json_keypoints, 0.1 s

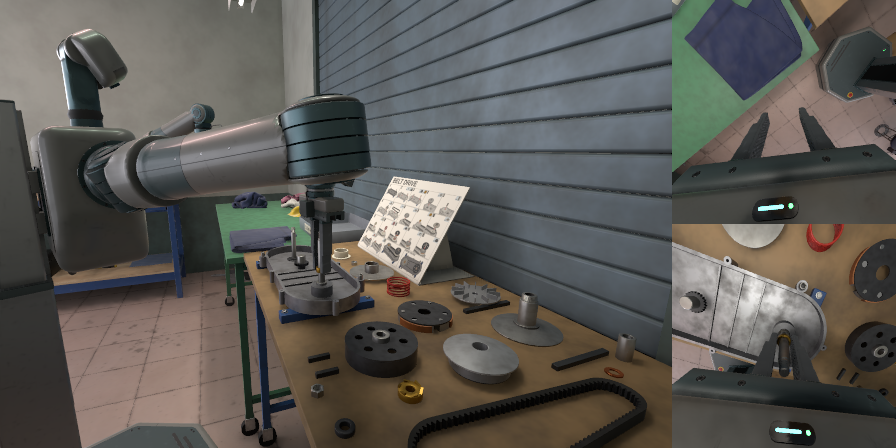R 421 -378 920, 0 0 -100, -20 -98 0, 25. L 487 379 1065, 0 0 -100, -80 -60 0, 56. Base. Camera -85 -962 1188, 67 71 -21, 73 -69 -1
{"right": {"points": [420.4, -378.0, 1040.1, 425.0, -356.5, 920.0, 416.2, -400.3, 920.2]}, "left": {"points": [486.9, 378.9, 1185.3, 456.6, 356.5, 1065.2, 517.4, 401.8, 1065.3]}, "base": [0.0, 0.0, 0.000]}

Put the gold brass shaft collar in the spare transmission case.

{"right": {"points": [420.5, -378.3, 1015.6, 423.0, -368.3, 895.6, 418.9, -388.6, 895.6]}, "left": {"points": [487.1, 378.9, 1185.4, 456.8, 356.5, 1065.3, 517.6, 401.8, 1065.5]}, "base": [0.0, 0.1, 0.001]}
